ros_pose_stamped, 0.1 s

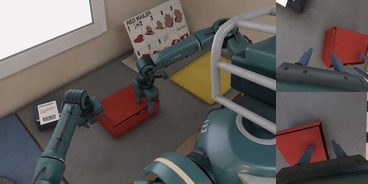R 468 -34 83, 2 -1 -100, -100 -1 -2, 62. L 515 180 99, 22 -31 -92, -9 -95 29, 62. Base. Camera -74 416 836, 57 -44 -69, -61 -79 -1
right_pose: {position: {x: 0.4681, y: -0.0338, z: 0.0833}, orientation: {x: -0.712, y: 0.702, z: -0.010, w: 0.006}}
right_gripper: {position: 0.0620}
left_pose: {position: {x: 0.5152, y: 0.1802, z: 0.0988}, orientation: {x: 0.981, y: -0.028, z: 0.119, w: 0.153}}
left_gripper: {position: 0.0624}
base: {forward: 0.0000, left: 0.0000, turn_left: 0.000}

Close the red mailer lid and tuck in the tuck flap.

right_pose: {position: {x: 0.4622, y: -0.0342, z: 0.0753}, orientation: {x: -0.713, y: 0.702, z: -0.006, w: -0.001}}
left_pose: {position: {x: 0.5163, y: 0.1808, z: 0.0987}, orientation: {x: 0.981, y: -0.027, z: 0.118, w: 0.153}}
left_gripper: {position: 0.0619}
base: {forward: 0.0000, left: 0.0001, turn_left: 0.000}
